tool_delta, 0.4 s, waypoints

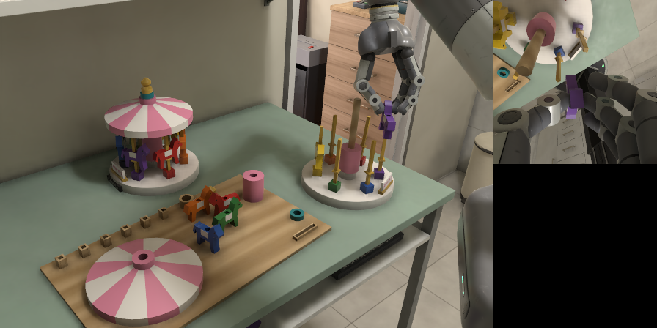R 312 397 959, 11 95 -29, 99 -11 3, 11, tips 0 -18 176, 30 25 178, 0 17 180, -30 25 178. Base. Camera 635, 0 50 87, 100 -1 0

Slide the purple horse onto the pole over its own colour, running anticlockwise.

R526520507500499509489t500506498i500500500m500491497r500501500 B500500500
